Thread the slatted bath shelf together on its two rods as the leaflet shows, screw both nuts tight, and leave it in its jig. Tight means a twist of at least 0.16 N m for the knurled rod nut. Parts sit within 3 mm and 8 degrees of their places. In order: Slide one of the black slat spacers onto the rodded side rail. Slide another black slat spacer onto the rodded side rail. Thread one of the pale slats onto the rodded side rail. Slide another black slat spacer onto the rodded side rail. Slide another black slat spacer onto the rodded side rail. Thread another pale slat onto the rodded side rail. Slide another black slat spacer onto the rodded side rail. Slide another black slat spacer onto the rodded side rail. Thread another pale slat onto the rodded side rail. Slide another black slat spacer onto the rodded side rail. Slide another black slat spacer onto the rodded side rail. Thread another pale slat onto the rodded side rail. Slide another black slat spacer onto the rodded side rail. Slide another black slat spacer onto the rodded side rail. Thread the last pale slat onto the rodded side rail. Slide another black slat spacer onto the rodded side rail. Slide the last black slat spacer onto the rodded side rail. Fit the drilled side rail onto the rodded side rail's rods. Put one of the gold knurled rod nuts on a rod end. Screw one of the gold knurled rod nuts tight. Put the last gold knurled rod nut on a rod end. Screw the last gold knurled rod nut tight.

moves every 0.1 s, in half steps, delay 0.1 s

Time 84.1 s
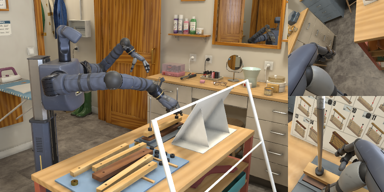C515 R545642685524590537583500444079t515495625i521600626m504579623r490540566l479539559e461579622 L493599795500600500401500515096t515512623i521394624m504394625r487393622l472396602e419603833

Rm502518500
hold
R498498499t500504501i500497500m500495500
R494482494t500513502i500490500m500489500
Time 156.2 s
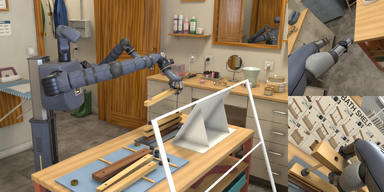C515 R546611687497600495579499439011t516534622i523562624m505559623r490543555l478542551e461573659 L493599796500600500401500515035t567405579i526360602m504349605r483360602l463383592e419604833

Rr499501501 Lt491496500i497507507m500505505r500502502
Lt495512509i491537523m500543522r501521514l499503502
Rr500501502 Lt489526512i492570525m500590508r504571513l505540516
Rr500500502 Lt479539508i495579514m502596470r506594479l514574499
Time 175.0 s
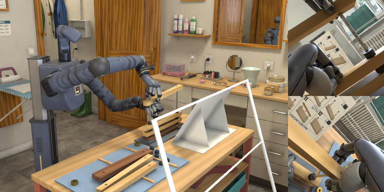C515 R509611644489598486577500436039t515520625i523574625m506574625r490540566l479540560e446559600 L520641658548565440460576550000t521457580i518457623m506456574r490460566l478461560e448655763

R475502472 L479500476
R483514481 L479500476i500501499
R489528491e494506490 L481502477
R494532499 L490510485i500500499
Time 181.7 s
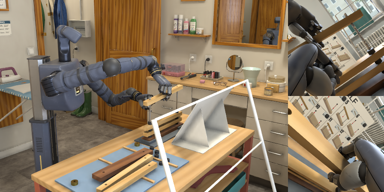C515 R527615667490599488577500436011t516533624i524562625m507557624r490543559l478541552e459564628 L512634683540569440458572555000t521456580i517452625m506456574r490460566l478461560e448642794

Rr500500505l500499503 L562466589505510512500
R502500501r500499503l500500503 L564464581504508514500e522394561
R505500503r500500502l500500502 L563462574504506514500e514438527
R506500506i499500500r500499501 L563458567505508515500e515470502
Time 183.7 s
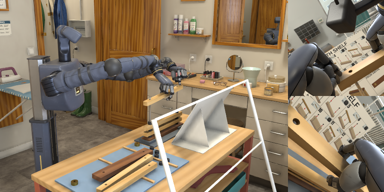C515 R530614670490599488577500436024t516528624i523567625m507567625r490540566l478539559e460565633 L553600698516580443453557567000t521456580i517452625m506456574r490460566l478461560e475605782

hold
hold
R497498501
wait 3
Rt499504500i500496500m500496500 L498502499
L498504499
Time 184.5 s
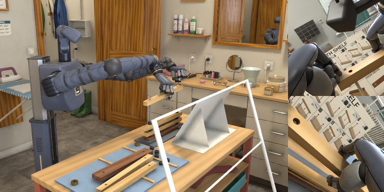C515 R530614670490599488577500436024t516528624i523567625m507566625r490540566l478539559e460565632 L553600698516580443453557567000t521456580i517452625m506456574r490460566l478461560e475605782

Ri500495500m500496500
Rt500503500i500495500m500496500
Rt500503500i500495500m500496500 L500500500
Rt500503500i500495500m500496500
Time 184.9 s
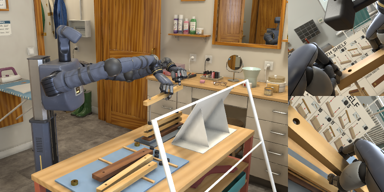C515 R530614670490599488577500436013t515532624i523561625m507561625r490540566l478539559e460565632 L553601698516580443453557567000t521456580i517452625m506456574r490460566l478461560e475605783

Rt500504500i501500500m500495500
Rt500499500m500495500
Ri500501499m500495500 L499502502
Rm500495500 L500504500
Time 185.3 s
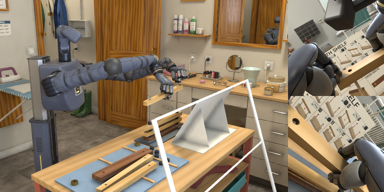C515 R530614670490599488577500436009t515533624i524561626m507555625r490540566l478539559e460565632 L553601698516580443453557567000t521456580i517452625m506456574r490460566l478461560e475605783

Rt500503499i499498499m499499499 L500506500
Rt501510498i499495499m499497498r500500498l501500499 L500508500
Rt501510497i499495499r500500497l501500497 L500510500
Rt501507498 L500512500
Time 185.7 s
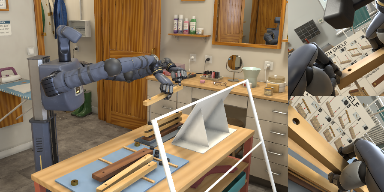C515 R530614670490599488577500436006t515536624i524559625m506554625r490540565l479539559e460565632 L553601698516580442454558567000t521456580i517451625m506456574r490460566l478461560e475606783

Rt501507498i499495499m500496498r500500497l501500497 L500514500i500502499
R500500500497500501500t501509497i499494498m500495497r500500497l501500497 L501516498
R500500500496500502500 L501520498
R502502501t500510497i499493498r500500497l500500498 L501522498
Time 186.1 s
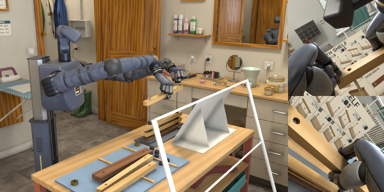C515 R530614670490599487577500436004t515537623i523559625m507554624r490540561l479539555e460565633 L553601698516580442454558567000t521456580i517450625m506456574r490460566l478461560e474606783

R502502501498500503500t500511497i499493498m499495498l500500498 L501524498
R502502501496500502500t501513496i499492498m499494498r500501497
Rl500501498 L504524498i501505499
hold
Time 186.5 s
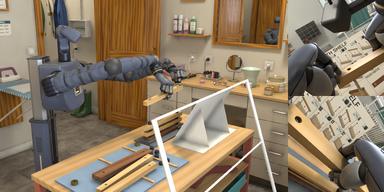C515 R530614670488598485577500436003t515538623i524558625m506553624r490540558l479539553e460565635 L553601698517579441454559567000t521456580i517448625m506456574r490460566l478461560e474607783

R503502499499498502500i498492497r499501499 Li501506498
hold
Rt500512496r500501499l500501499 Li501506498
Li502510497
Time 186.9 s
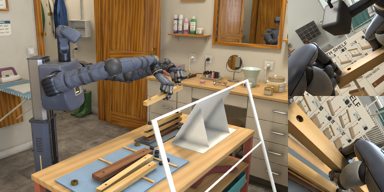C515 R530615670487598484577500437001t515538623i523557624m506552624r490541557l478541551e460565635 L553601698517579441454559566000t521456580i517449626m506456574r490460566l478461560e474607783

L503520495i502510496
Rr499501499l500501500 L503504495i501508497
L503488495i501508497
L501488498i501510496
R500500500 L500494500
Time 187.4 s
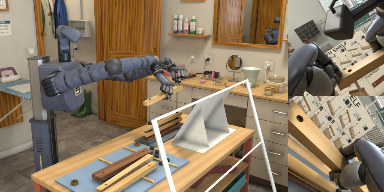C515 R530615670487598484577500437001t515538623i523557624m506552624r490542556l478542551e460565635 L553600698516580443453557567000t521456580i518457622m506456574r490460566l478461560e475605782

L500510500i499498501
L500522500
L500522500i499495502
L501518498i499495502
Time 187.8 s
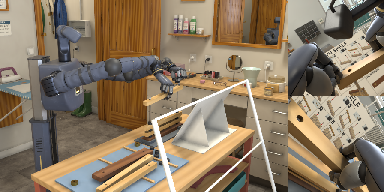C515 R530615670487598484577500437001t515538623i523557624m506552624r490542556l478542551e460565635 L553601698516580442454558567000t521456580i518455624m506456574r490460566l478461560e474606783

L504504498
L504492498
L504488498i499496501
L501494498i500498501
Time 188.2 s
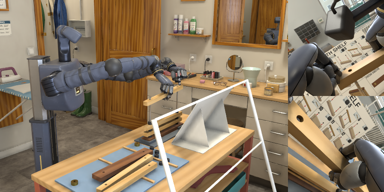C515 R530615670487598484577500437001t515538623i523557624m506552624r490542556l478542551e460565635 L553600698516580443453557567000t521456580i517452625m506456574r490460566l478461560e475605782

L498512499i500499500
Rt499512495m500496498r500501500 L498526499i500501500
L500520500i500501500
L502514501i501504499
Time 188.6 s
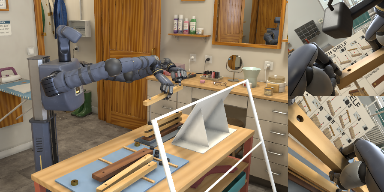C515 R530615670487598484577500437001t515538623i523557624m506552624r490543556l478542551e460565635 L553601698516580442454558567000t521456580i517450625m506456574r490460566l478461560e474607782

L503500499i500502499
L503488499i500503499e502486501
L501488498e501486503
L500494500i500499500
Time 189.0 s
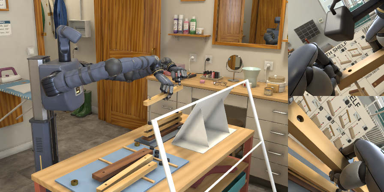C515 R530615670487598484577500437001t515538623i523557624m506552624r490543556l478542551e460565635 L553600698516580443453557567000t521456580i517454624m506456574r490460566l478461560e475605782

L499512502
L500524500
L500520500
Li500499500
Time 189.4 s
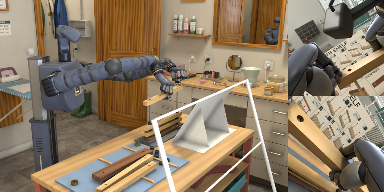C515 R530615670487598484577499437001t515538623i523557624m506552624r490543556l478542551e460565635 L553601698516580442454558567000t521456580i518453624m506456574r490460566l478461560e474606783

hold
Li500499500
Rt499511497m499497499
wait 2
L502522497i499499500
L504528498
L504532498i499498501
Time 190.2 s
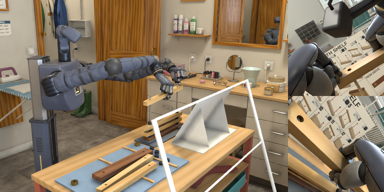C515 R530615670487598484577500437002t515538623i523557624m506553625r490543556l478542551e460565635 L553601698516579441454559567000t521456580i517453624m506456574r490460566l478461560e474606783

L504538498
L505540496i499498501
Rt498510496i499492497m500495497 L506544494
hold
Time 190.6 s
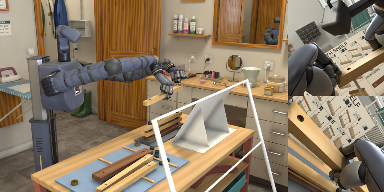C515 R530615670487598484577500437002t515539623i523558625m506554625r490543556l478542551e461565635 L553601699517579441454560566000t521456580i517449626m506456574r490460566l478461560e474607783

hold
Li500502499
hold
Li501505498
Li501506498
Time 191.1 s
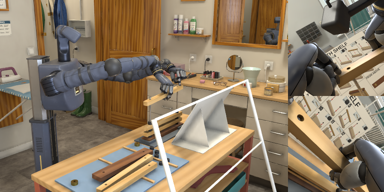C515 R530615670487598484577500437001t515540623i523558624m506554624r490543556l478542551e461565635 L553601699517578440454560566000t521456580i516447626m506456574r490460566l478461560e474608783

Li501507498
Li501507498
Li501508498
R503498499 L507538492
R503496499 L507534492i501506498
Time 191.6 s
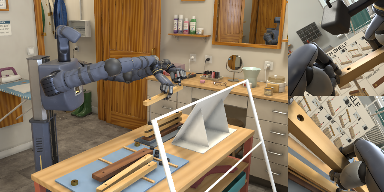C515 R530615670487598484577500437001t515539623i523558624m506554624r490543556l478542551e461565635 L553601699517578440454560566000t521456580i517449626m506456574r490460566l478461560e474608783

R503494499 L506528494i501507498
R503492499 L505526496
R503490499 L505526496i501506498
R501488498 Li501507498
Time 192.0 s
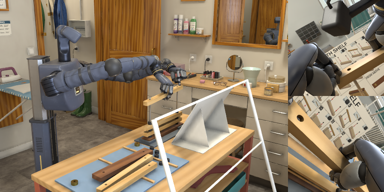C515 R530614670487598484577500437001t515539623i523558624m506553624r490543556l478542551e460565635 L553601698517579441454559566000t521456580i517451625m506456574r490460566l478461560e474607783

R501486498
hold
hold
R501484498 Li501507497
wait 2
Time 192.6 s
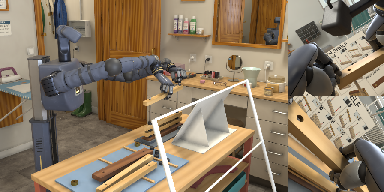C515 R530614670486598484577501437002t515538623i523558624m506553624r490543556l478542551e460565635 L553601698517579441454559566000t521456580i517451625m506456574r490460566l478461560e474607783

Li501506498
Li501505498
Rm500496499 Li501506498
Li501507497
Li501509497
Li501508497
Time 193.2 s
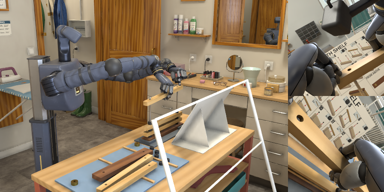C515 R530614670486598484577501437002t515538623i523558624m507554625r490543556l478542551e460565635 L553601698517579441454559566000t521456580i517452625m506456574r490460566l478461560e474607783

Li501509497
Li501508497
L501524498
R503488499 L501510498i501506498
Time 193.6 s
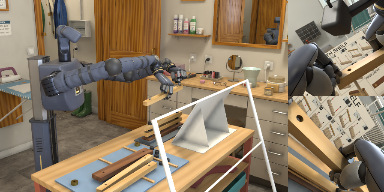C515 R530614670486598484577501437002t515538623i523558624m507554625r490543556l478542551e460565635 L553601698517579441454559566000t521456580i517453624m506456574r490460566l478461560e474607783

R503490499 L501494498
L500480500i501506498
R498492499 L497470501
R497494501501500498500 L496474500i500501500
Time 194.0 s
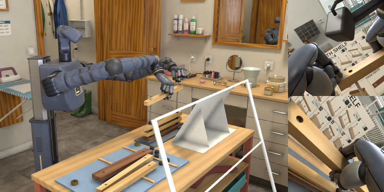C515 R530614670487598484577500437002t514538623i523557624m506553625r490543556l478542551e460565635 L554598698515580442453557567000t521456580i518457623m506456574r490460566l478461560e475604782

L496492500i500497501
L497526501
L499548502
L499540502e493518508
